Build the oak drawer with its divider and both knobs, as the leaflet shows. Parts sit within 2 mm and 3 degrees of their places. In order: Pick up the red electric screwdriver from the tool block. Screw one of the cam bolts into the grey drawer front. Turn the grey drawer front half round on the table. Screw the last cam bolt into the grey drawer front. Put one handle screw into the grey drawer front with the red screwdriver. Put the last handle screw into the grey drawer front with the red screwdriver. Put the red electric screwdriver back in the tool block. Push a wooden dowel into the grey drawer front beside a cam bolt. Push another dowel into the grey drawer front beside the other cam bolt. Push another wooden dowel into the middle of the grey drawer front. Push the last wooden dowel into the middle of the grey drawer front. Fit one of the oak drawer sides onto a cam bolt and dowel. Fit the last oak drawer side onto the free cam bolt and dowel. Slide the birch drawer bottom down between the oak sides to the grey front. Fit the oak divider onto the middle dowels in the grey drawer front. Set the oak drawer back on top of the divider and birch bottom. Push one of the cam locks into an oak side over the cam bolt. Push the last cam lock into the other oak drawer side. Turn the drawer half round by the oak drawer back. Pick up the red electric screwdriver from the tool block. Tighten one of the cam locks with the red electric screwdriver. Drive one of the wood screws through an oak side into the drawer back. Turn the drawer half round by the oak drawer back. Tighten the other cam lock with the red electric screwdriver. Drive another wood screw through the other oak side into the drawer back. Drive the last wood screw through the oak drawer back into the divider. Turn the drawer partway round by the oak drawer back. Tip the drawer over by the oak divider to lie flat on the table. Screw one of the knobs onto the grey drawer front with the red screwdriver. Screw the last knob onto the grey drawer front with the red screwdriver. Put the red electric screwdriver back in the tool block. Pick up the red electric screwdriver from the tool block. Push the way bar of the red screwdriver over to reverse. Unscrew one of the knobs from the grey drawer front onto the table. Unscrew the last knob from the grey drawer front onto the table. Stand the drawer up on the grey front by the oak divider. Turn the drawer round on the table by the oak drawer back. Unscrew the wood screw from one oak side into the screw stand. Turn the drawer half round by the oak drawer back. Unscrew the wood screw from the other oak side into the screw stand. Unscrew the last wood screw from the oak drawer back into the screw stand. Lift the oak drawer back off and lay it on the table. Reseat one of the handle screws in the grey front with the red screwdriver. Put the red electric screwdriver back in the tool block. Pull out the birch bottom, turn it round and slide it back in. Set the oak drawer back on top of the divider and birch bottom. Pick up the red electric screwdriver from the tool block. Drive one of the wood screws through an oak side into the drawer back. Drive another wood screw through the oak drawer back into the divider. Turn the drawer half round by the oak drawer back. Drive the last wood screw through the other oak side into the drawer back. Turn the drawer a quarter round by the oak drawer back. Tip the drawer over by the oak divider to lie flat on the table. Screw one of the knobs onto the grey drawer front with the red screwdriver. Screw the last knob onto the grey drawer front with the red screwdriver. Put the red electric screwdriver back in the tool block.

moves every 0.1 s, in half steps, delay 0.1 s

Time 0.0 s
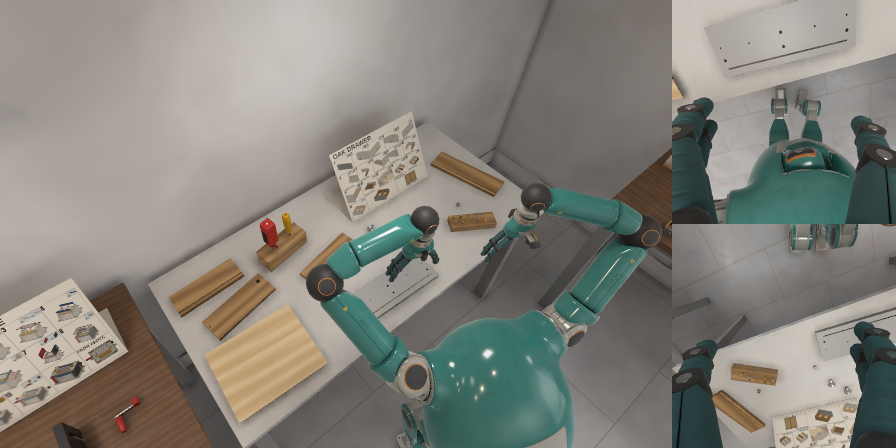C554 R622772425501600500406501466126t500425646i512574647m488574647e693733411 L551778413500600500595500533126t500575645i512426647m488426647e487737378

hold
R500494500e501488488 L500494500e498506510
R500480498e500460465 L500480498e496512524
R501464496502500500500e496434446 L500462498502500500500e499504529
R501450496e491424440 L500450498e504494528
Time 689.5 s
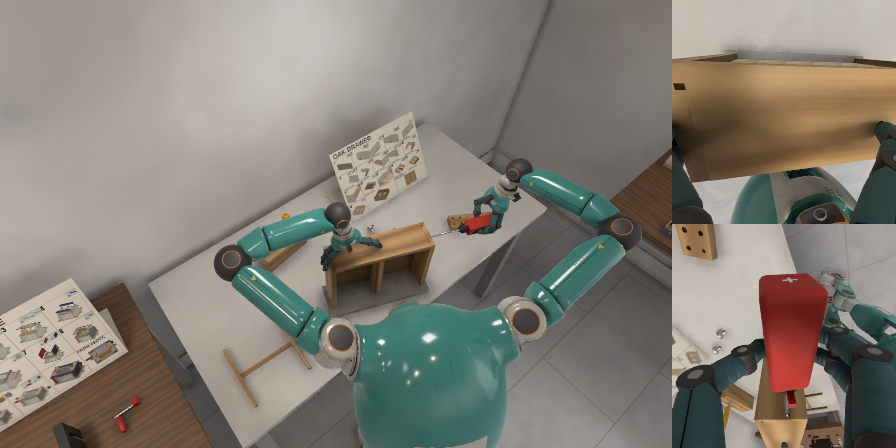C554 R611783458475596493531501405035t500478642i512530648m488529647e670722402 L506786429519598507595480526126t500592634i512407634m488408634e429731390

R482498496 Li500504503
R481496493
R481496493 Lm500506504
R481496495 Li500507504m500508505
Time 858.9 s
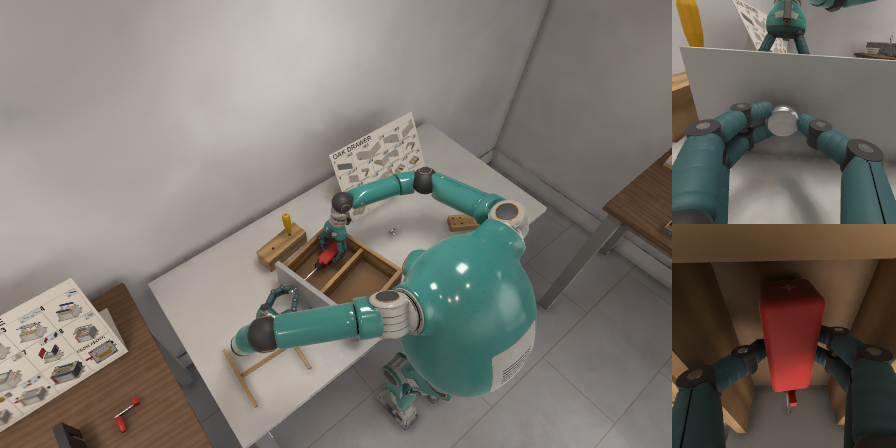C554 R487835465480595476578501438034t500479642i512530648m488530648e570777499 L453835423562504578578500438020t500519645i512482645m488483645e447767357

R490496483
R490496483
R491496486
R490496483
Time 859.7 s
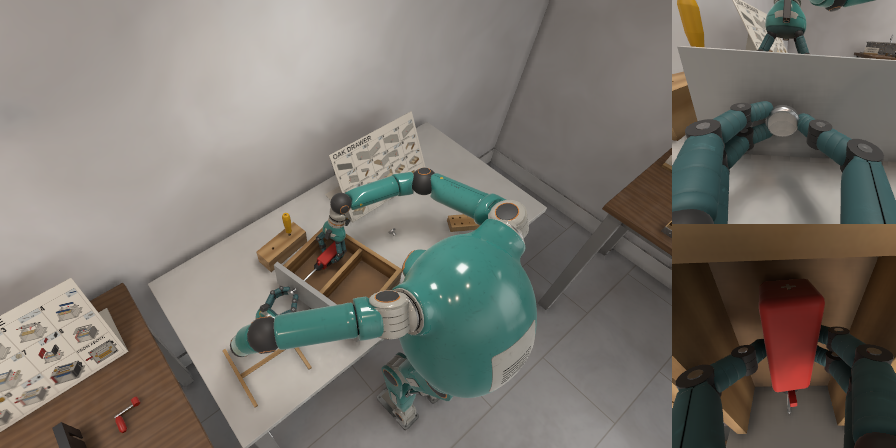C554 R486835465480595477578501438034t500479642i512530648m488530648e569777498 L453835422562504578578500438020t500519645i512482645m488483645e447767357

R490496481
hold
hold
R490494483
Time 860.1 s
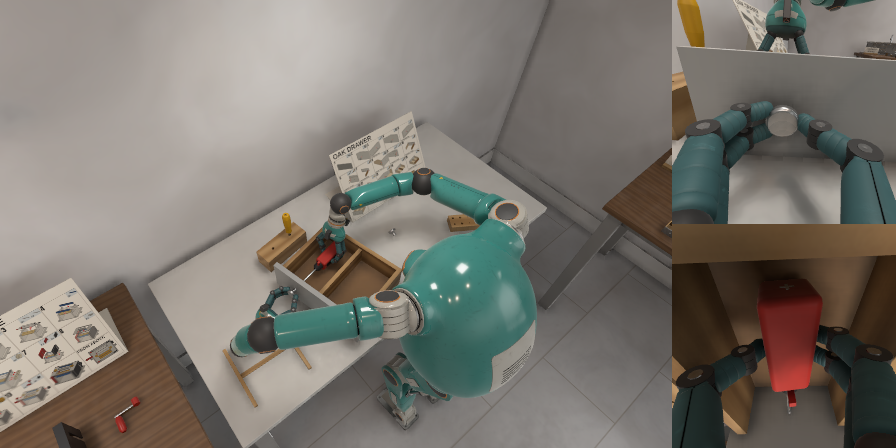C554 R486835464480595477578501438035t500478642i512529648m488530647e569777498 L453835422562504578578500438020t500519645i512482645m488483645e447767357

hold
hold
R490496481
hold
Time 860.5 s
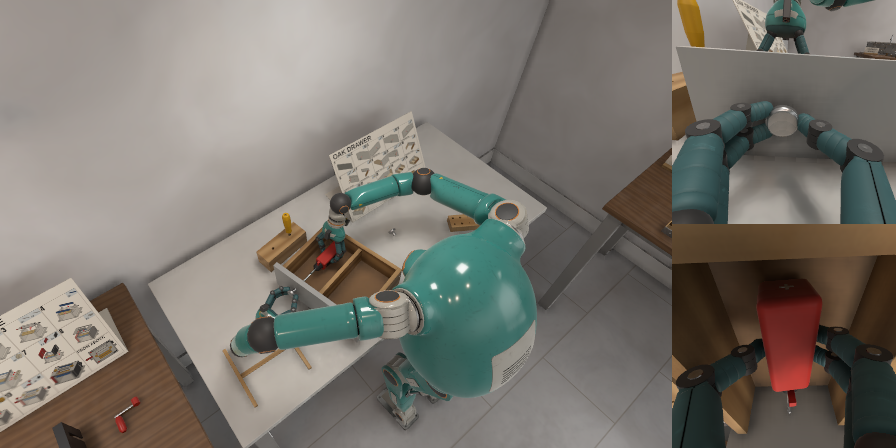C554 R485835464480595477578501438035t500478642i512529648m488530647e569777498 L453835422562504578578500438020t500519645i512482645m488483645e447767357

hold
hold
hold
R490494481
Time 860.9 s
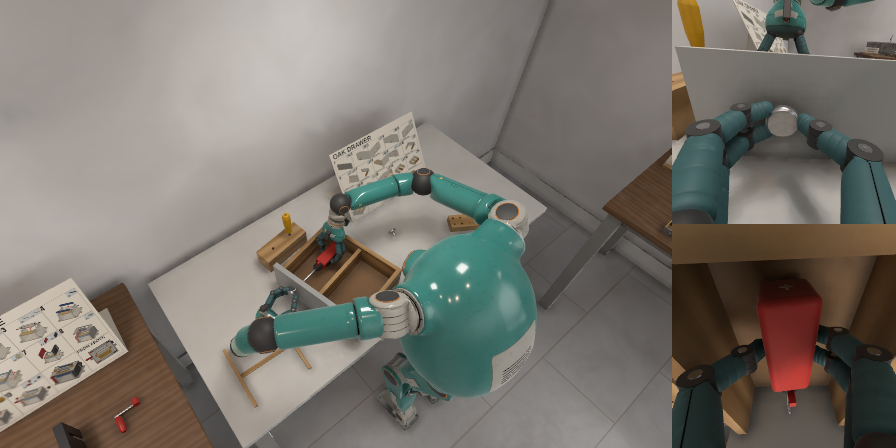C554 R485835464480595477578501438035t500478642i512529648m488530647e569777498 L453835422562504578578500438020t500519645i512482645m488483645e447767357

hold
R488494481
hold
hold
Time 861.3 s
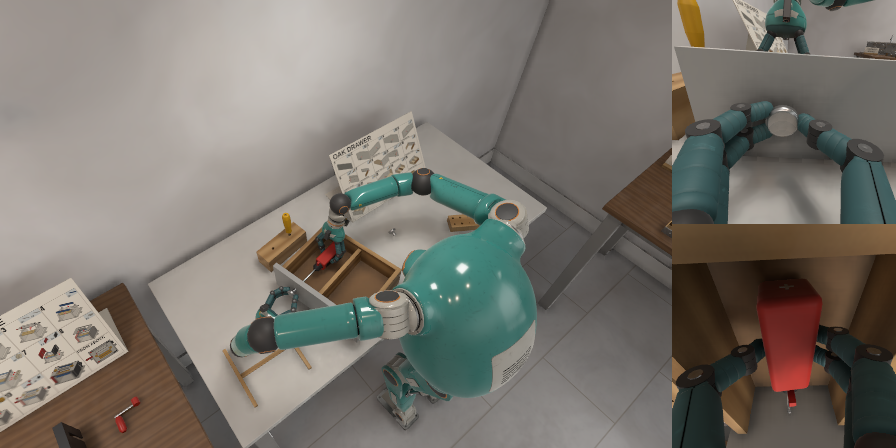C554 R485835464480595477578501438035t500478642i512529648m488530647e568777497 L453835422562504578578500438020t500519645i512482645m488483645e447767357

hold
hold
R490496481
hold
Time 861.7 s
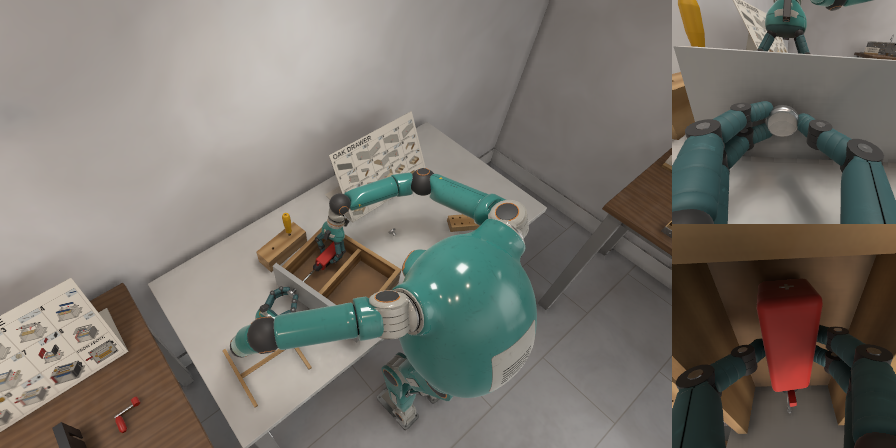C554 R485835464480595477578501438034t500478642i512529648m488530647e568777497 L453835422562504578578500438020t500519644i512482645m488483645e447767357

hold
hold
R490496481
hold
hold
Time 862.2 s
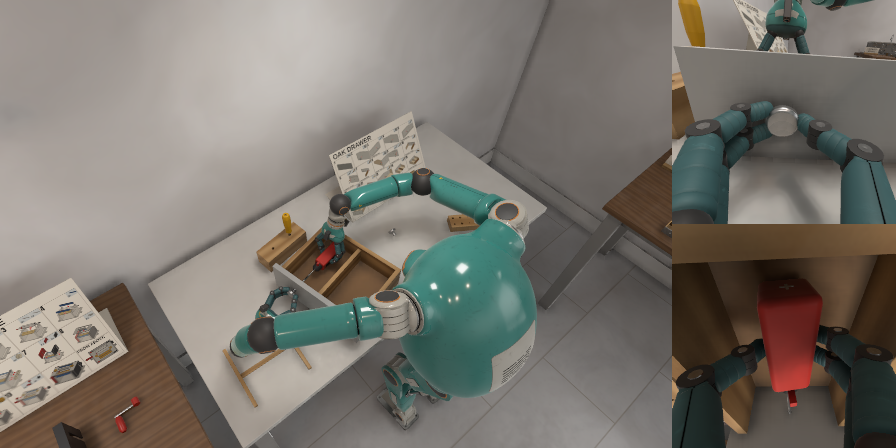C554 R485835464479595477578502438034t500478642i512529648m488530647e568777497 L453835422562504578578500438020t500519644i512482645m488483645e447767357

R495494485
R500494492
R506496501
R514498511
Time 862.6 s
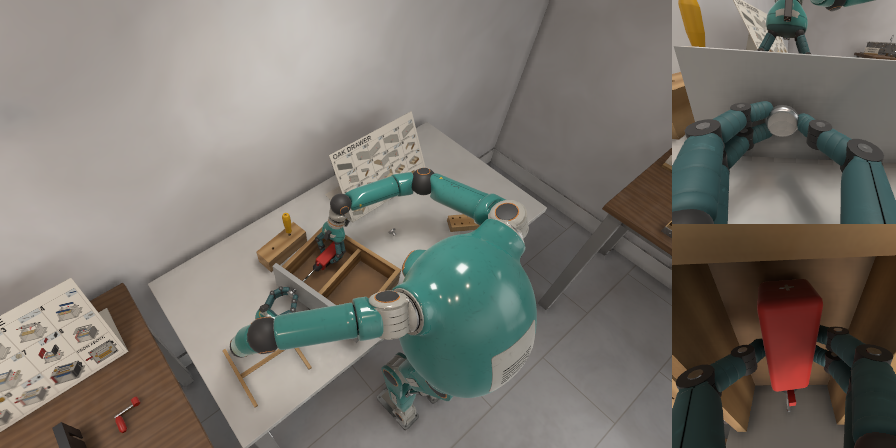C554 R485835464479595477579502438035t500478642i512529648m488530648e569777498 L453835422562504578578500438020t500519644i512482645m488483645e447767357

R515500516 Lt500466481i500526488m500526487
R513500515t500539477
hold
R503498503
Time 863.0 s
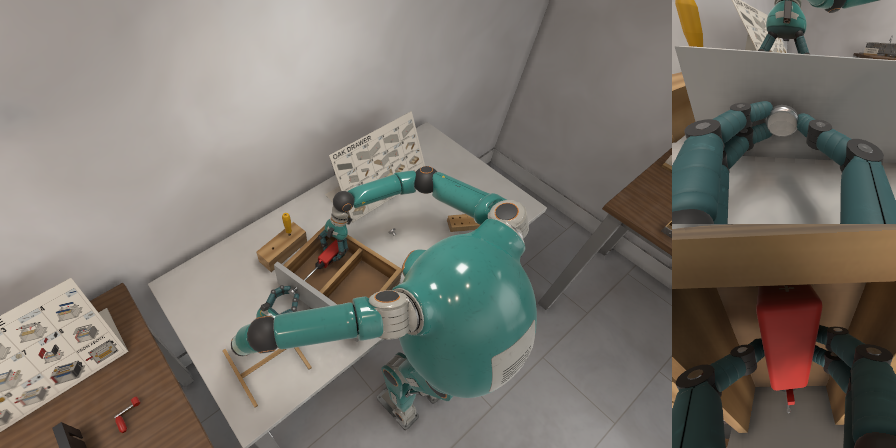C554 R488835466479595476578501438035t500477643i512529647m488529647e571777500 L454835423562504578578500438020t500519644i512482645m488482645e447767357

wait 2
Lt500474488i500521492m500521492
Lt500491497i500507498m500507498
Lt500501500i500499500m500499500
Lt500502500i500498500m500498500
Lt500503500i500497500m500497500
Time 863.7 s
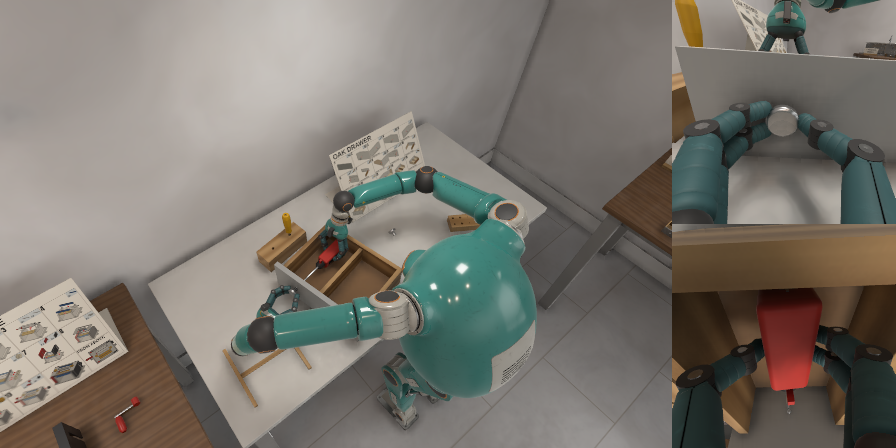C554 R488835466479595476578501438035t500477643i512529647m488529647e572778500 L454835423562504578578500438023t500521645i512480646m488481646e447767357

Lt500503500i500496500m500497500
Lt500512500i500489500m500488500
hold
Li500492501m500491501
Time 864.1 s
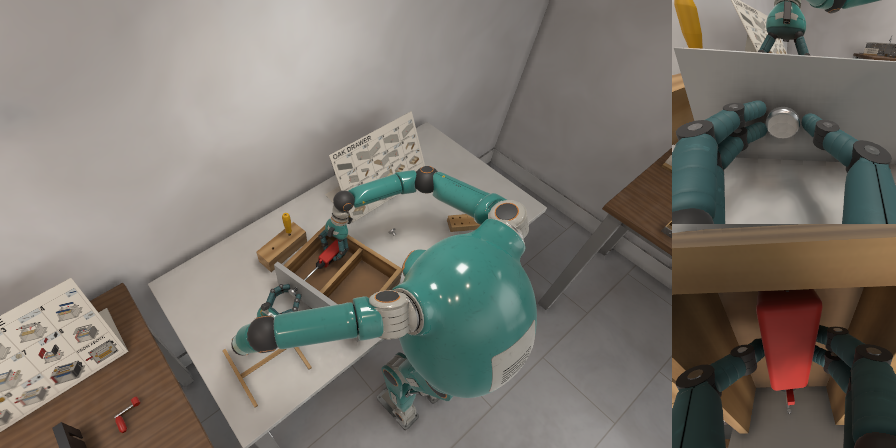C554 R488835467479595476578501438035t500477643i512529647m488529647e572777500 L454835423562504578578500438038t500529645i512473646m488473646e447767357

hold
hold
Lt500500501
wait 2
R500486500 L492500490
R500470500 L484498480t500502500i500498500m500498500
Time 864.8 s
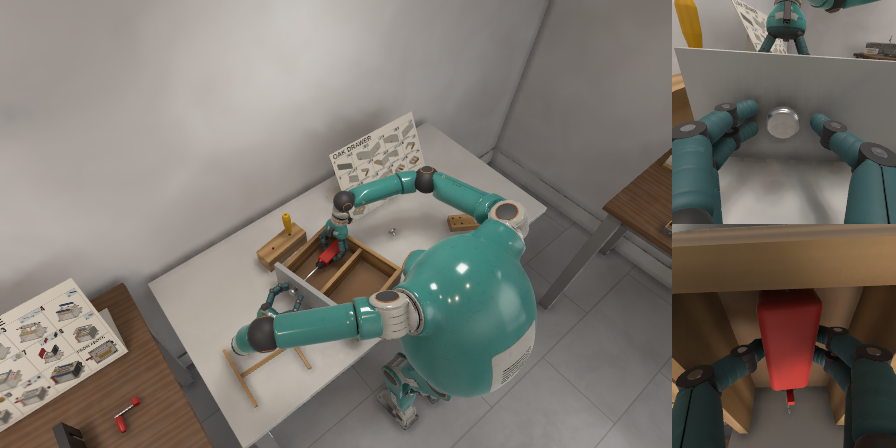C554 R488835466479595476578501438035t500477643i512529647m488529647e572778500 L454835423562504578578500438050t500534646i512467647m488467647e447767357

R500446500 L473486467
R503430503 L468470460i500498500
R512422509503496503500 L475440467
R528426521508488508500 L486412482
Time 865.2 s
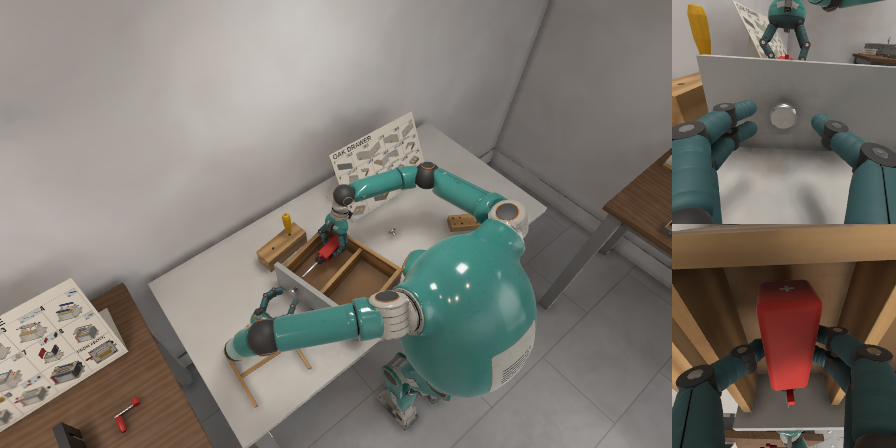C554 R488825467479595476578501438035t500477643i512529647m488529647e572772502 L449831417562504578578500438052t500536646i512466647m488466647e447765354

R551436539517478516500 L496392493
R572448554524472522500 L502388500
R584452563529468525500 L507394514498496500500
R590456564533466524500 L513412532492490498500
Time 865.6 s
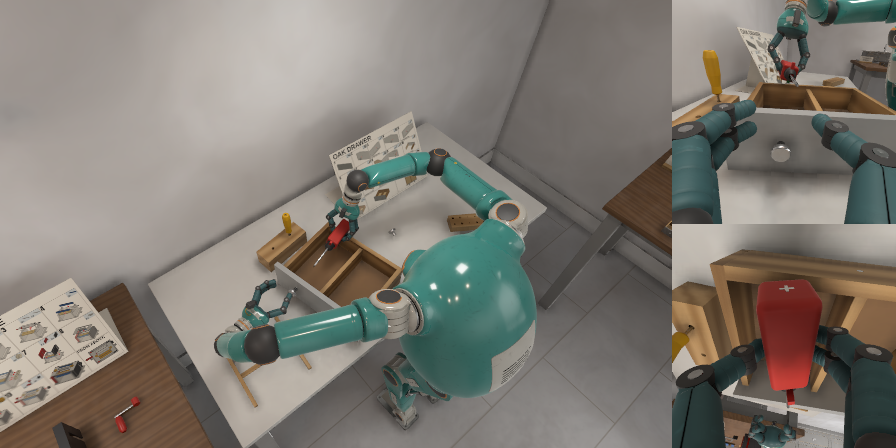C554 R498812474472595484585517450035t500477643i512529647m488529647e583765511 L447810415562504578578500438053t500536646i512466647m488466647e450750343

R590458564538466523500 L523442559486482499500
R588456564540468524500 L534470582482474498500
R590456564542468522500 L543488598478472497500
R590456564544470521500 L548496604477472495500
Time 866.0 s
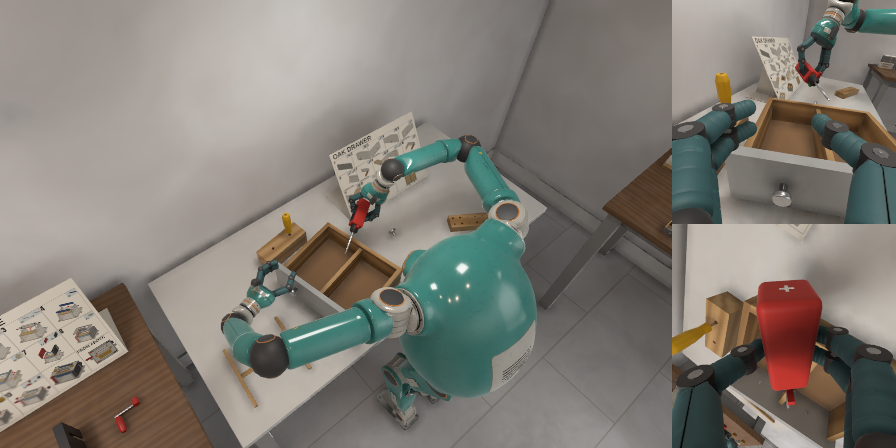C554 R514804487459591499589540477035t500477643i512529647m488529647e609759519 L451797424554510583584495446053t500536646i512466647m488466647e456741333

R589458566547472519500 L552500603477474495500
R593456569551472518500 L560500604475478494500e487488538
R593458567552474514500e645454458 L565498599475480492500
R586460563551478512500e636448444 L567498590477482495500
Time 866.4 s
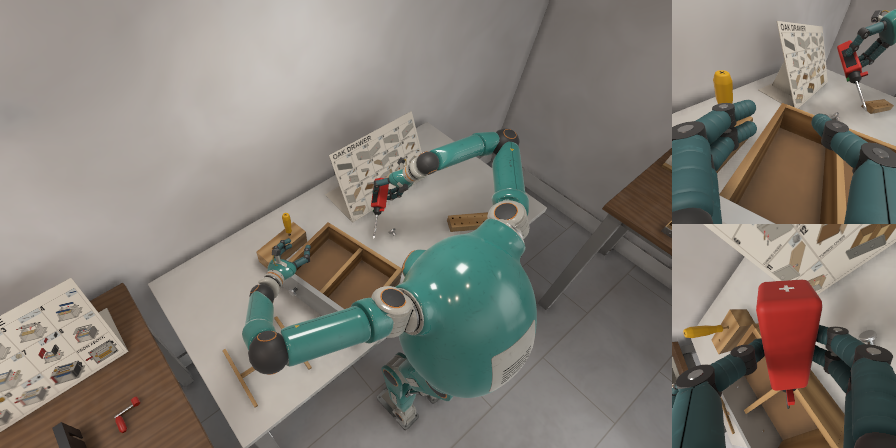C554 R536793503441578520581556518035t500477643i512529647m488529647e640752518 L463796449537525590593482467053t500536646i512466647m488465647e455739337

R561470545537486509500 L552502559482488496500
R535484525522492503500 L533504532488494497500
R521490515514494501500 L520502521492494498500
R521486517514496501500 L520498521492494498500
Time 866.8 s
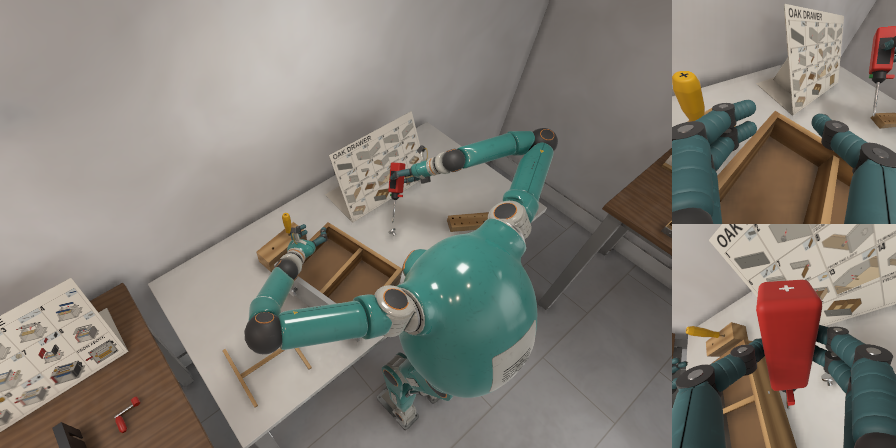C554 R550787513434567533574552543035t500477643i512529647m488529647e661744508 L474796463530535589594475478053t500536646i512466647m488465647e452738346

R525488518514496501500 L524500520492496498500
R525488518514496503500 L526500520492498498500
R523488516512496503500 L524500520492498498500
R526486519516494502500 L528498523492496500500
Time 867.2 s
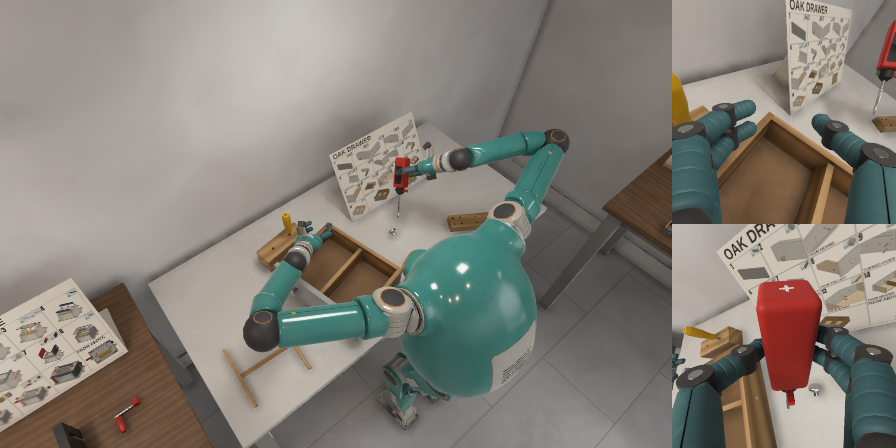C554 R555784517431562538572548551035t500477643i512529647m488529647e668740503 L479797467527540587595473483053t500536646i512466647m488465647e450742349

R540482532524494502500 L540500530488492499500e487560530
R554476541532492503500 L554496539484490498500e485554554
R561472545536490502500e543438420 L563494546480490497500
R570468551543490500500 L577494549474490498500
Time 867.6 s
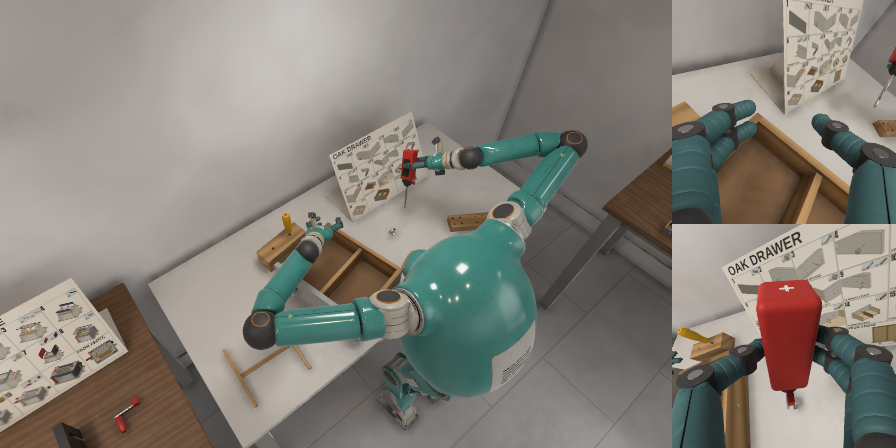C554 R561781523429556543569541560035t500477643i512529647m488529647e677733493 L486797472525547585595471489053t500536646i512466647m488465647e447753356

R576466555548488497500 L585494549467488499500
R570466551544490496500e536486433 L585496542465488500500
R561472545536494494500e538520451 L580496537467490500500
R552476539532494495500e537540465 L578498535465490502500
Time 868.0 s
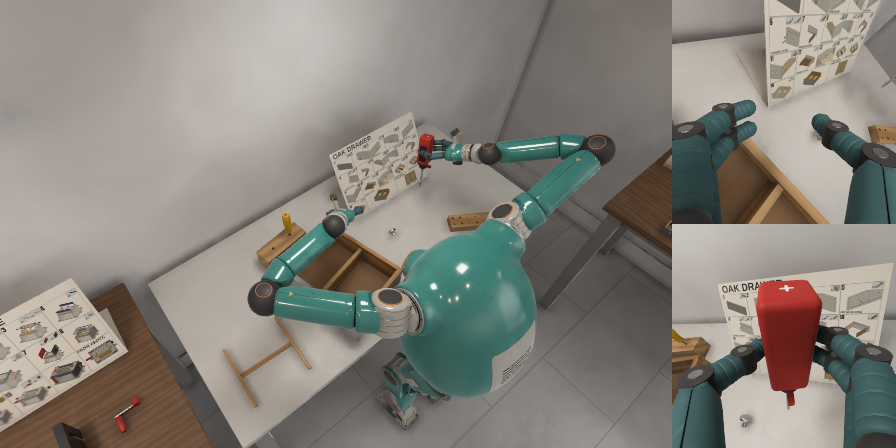C554 R578773535425539554563515576035t500477643i512529647m488529647e685724476 L505796483518565573595468505053t500536646i512466647m488465647e448756382

R542480530526496496500e531538474 L588498537456488504500
R529484523519498498500e521526482 L598496539449488507500
R515492514511498498500 L602498538443488507500
L599498535442488509500
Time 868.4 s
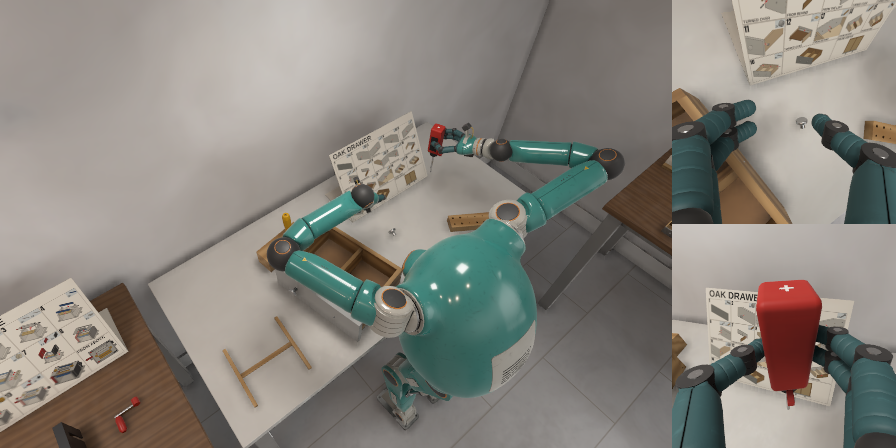C554 R586769542425531558561500579035t500477643i512529647m488529647e691731470 L521796490512583555594473519053t500536646i512466647m488465647e460749412

L593502532444488510500
L586514528447488508500
L563542521461492507500
L536572513476496505500
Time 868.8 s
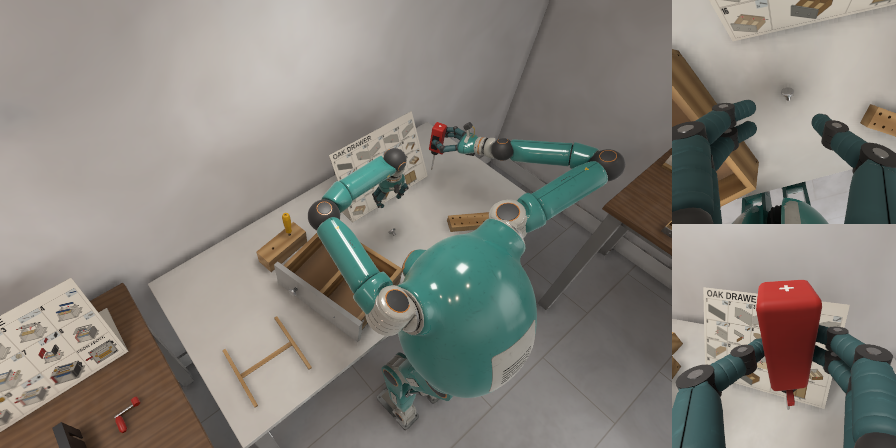C554 R588768543424530558560497580035t500477643i512529647m488529647e692731469 L542797496503599516593491536053t500536646i512466647m488465647e489744438

L513598505
R499498498 L501612502
L500616500
L502610500
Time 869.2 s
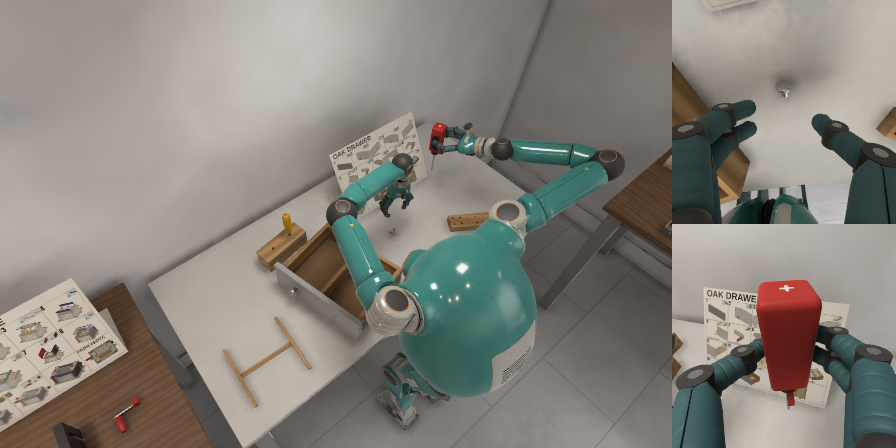C554 R588768543424530558560497580035t500477643i512529647m488529647e692731469 L549817498500600500592500539053t500536646i512466647m488465647e498754443

L500584500
Ri500461483m500461483 L500554498500500500500
L500526500
hold
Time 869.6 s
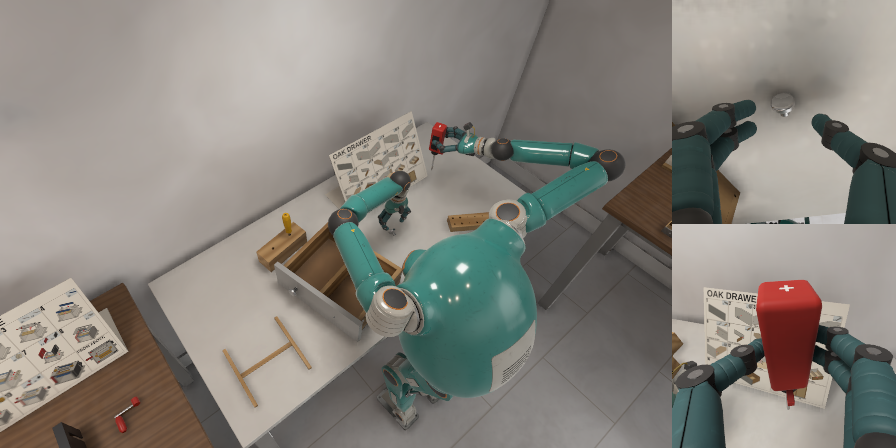C554 R588768543424530558560497580035t500477643i512529647m488529647e692731469 L549835498500600500592500539053t500536646i512466647m488465647e499764443

hold
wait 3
L498498500
hold
hold
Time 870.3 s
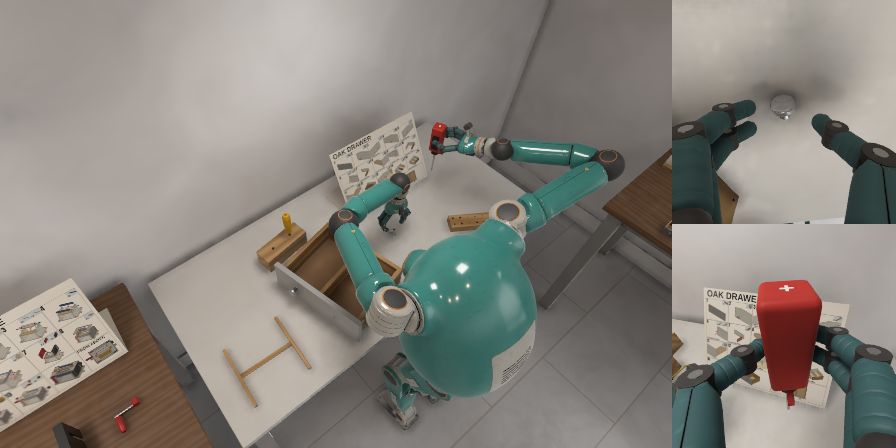C554 R588768543424530558560497580035t500477643i512529647m488529647e692731469 L549836498500600500592500539053t500536646i512466647m488465647e499765443

hold
L500508502500508500500t500496499i500503499m500503499
L499520506500514500500t500484497i500512498m500512498
L499532506500516500500t500494499i500505499m500505499
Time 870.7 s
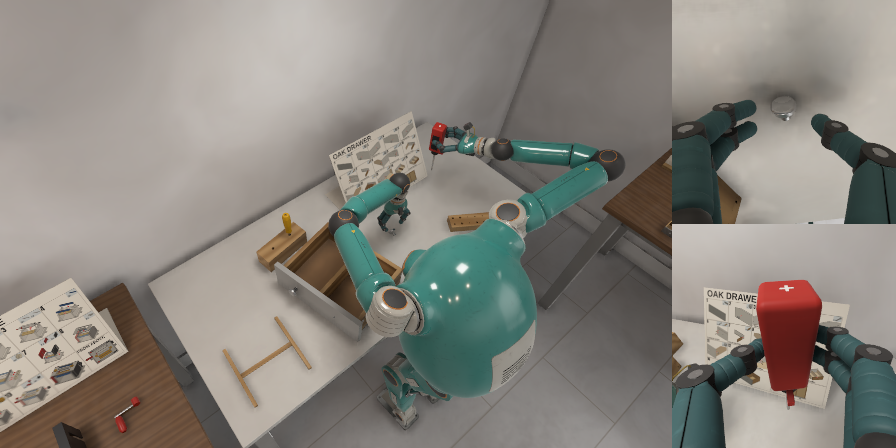C554 R588768543424530558560497580035t500477643i512529647m488529647e692731469 L549837499500600500593500536050t500534645i512467646m488467646e499765443

L499540504500514500500t500482495i500514497m500514497
L500536502500510500500t500506501i500496501m500496501
L500524502t500508502
L500512500
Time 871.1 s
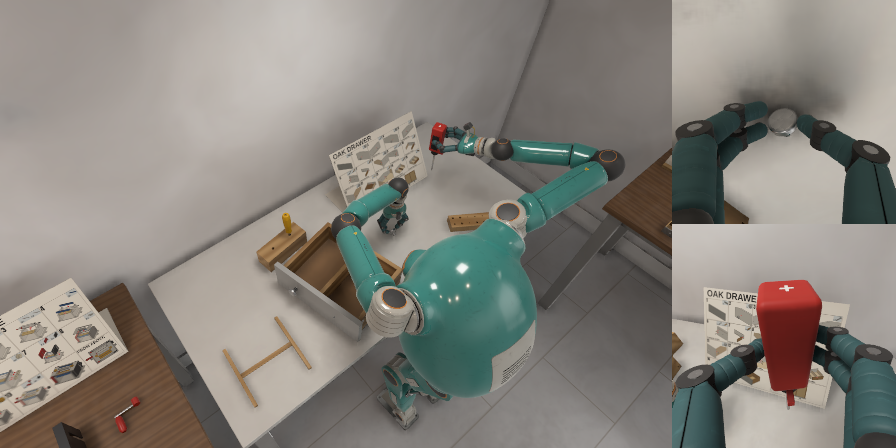C554 R588768543424530558560497580035t500477643i512529647m488529647e692731469 L548845500500600500596500527032t500524644i512475645m488474645e501770444

hold
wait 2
L500502500
L500504500
L500506500
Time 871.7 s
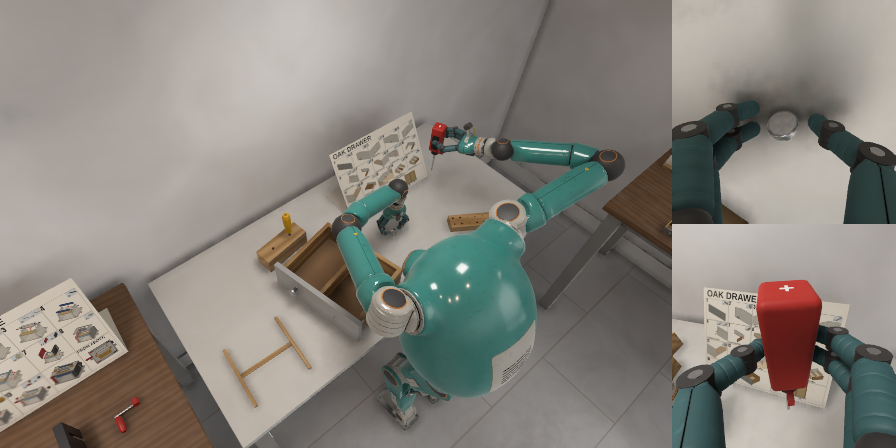C554 R588768543424530558560497580035t500477643i512529647m488529647e692731469 L548846500500600500596500527046t500532646i512469646m488469646e501771443

L500508500
L500512500
L500512500
L500500500
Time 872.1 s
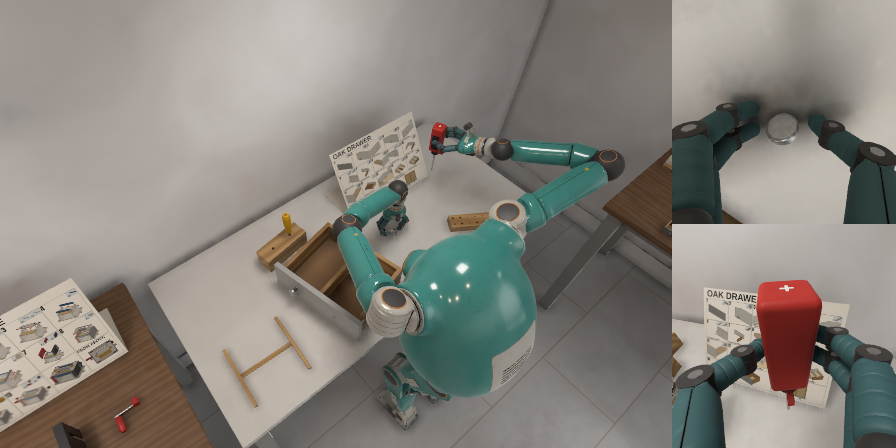C554 R588768543424530558560497580035t500477643i512529647m488529647e692731469 L548848500500600500596500527046t500532645i512469646m488469646e502772443

hold
hold
hold
hold
hold
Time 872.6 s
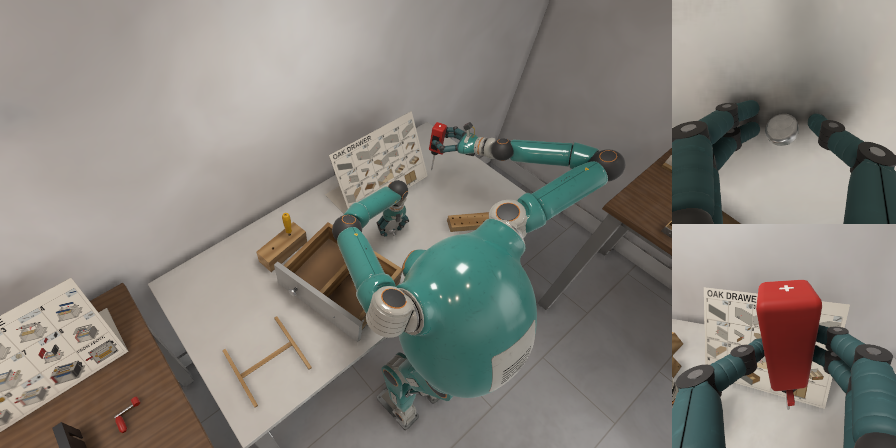C554 R588768543424530558560497580035t500477643i512529647m488529647e692731469 L549848500500600500596500527046t500532645i512469646m488469646e502772443

Lt500499500
L498498500t500494499i500504500m500504500
L498494500t500480494i500515497m500515497
L498492501t500468487i500525492m500525492
L498494501t500504502i500499501m500499501
L500496500t500513504m500495502
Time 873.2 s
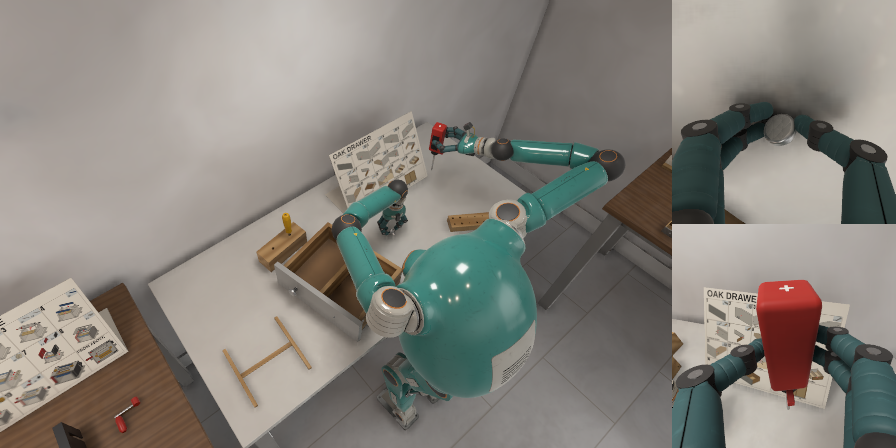C554 R588768543424530558560497580035t500477643i512529647m488529647e692731469 L548847500500600500596500527019t500516641i512486642m488475645e501771443

Lt500516504m500496501
Lt500508501m500498500
L500500500t500500501i500499500m500501500
L498500500500496500500t500497500
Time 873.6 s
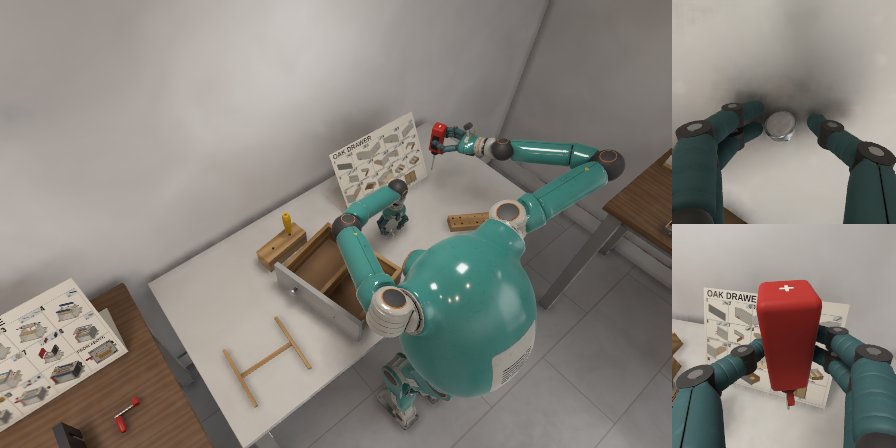C554 R588768543424530558560497580035t500477643i512529647m488529647e692731469 L548846500500600500596500527042t500531646i512473647m488472647e501771443

L499500498500492500500
L497500497500490500500
Rt500540476 L497502497500490500500
L497502497500492500500
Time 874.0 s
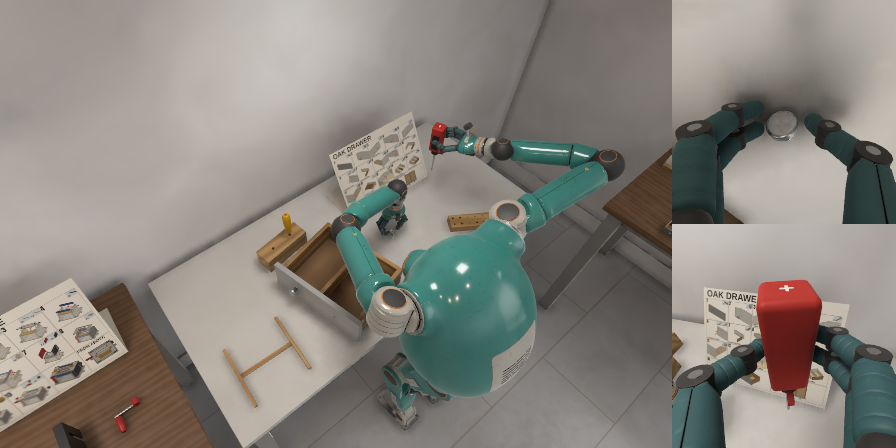C554 R588768543424530558560497580035t500477643i512529647m488529647e692731469 L547846499500600500594500533038t500529646i512473647m488473647e501771443

hold
hold
Lt500498500i500502500m500502500
Lt500489500i500510500m500510500
Lt500497499i500502499m500502499
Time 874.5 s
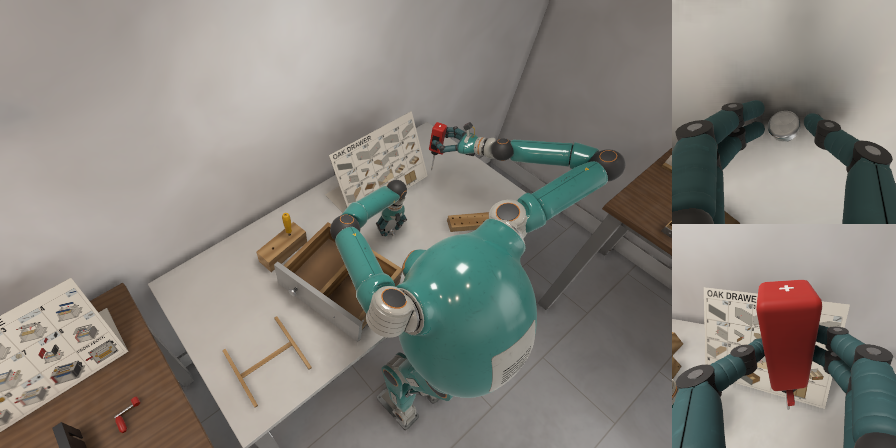C554 R588768543424530558560497580035t500477643i512529647m488529647e692731469 L547847499500600500594500535037t500528646i512474647m488473647e500771443

Lt500498500i500501500m500501500
Lt500499500i500505500m500501500
Lt500499500i500504500m500500501
Li500505500
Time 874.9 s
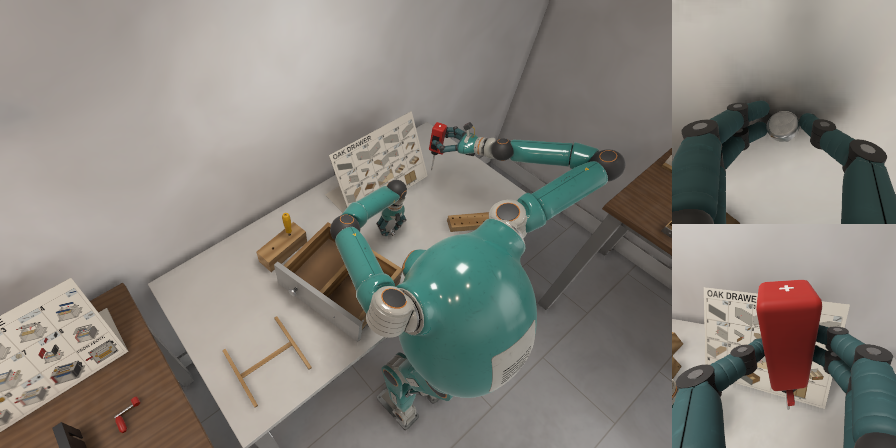C554 R588768543424530558560497580035t500477643i512529647m488529647e692731469 L547847499500600500594500535029t500524646i512478646m488477647e500771443

Lt500497499i500501500m500502499
Lt500490497i500505498m500508497
Lt500484495i500510497m500513496
Lt500483494i500511496m500515496
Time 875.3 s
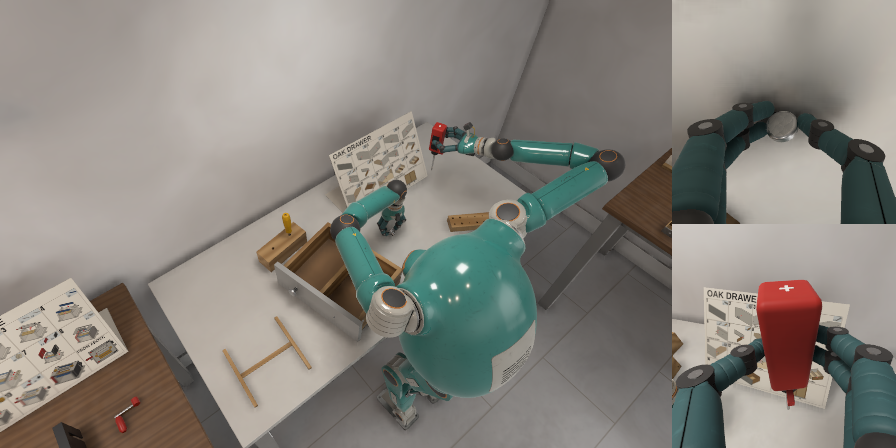C554 R588768543424530558560497580035t500477643i512529647m488529647e692731469 L547847499500600500594500535024t500521645i512483646m488477647e500771443

Lm500516495
Lt500486494i500506498m500519494
hold
Lm500520494
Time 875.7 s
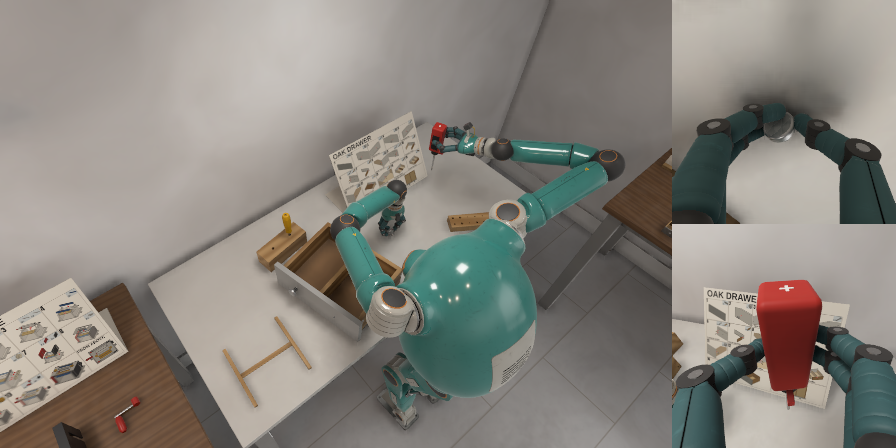C554 R588768543424530558560497580035t500477643i512529647m488529647e692731469 L547847499500600500594500535015t500517644i512494642m488476647e500771443

hold
hold
L500494500
L500486500
